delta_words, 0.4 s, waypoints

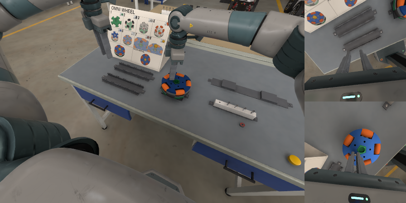R 100 432 485, 0 100 0, -1 0 -100, 8. L -217 341 544, 0 100 0, 71 0 -70, 35. Base. Camera 524, 0 80 60, 100 0 0

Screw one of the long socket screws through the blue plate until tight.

R near 1 cw 61 close 8 L right 0 B500500500
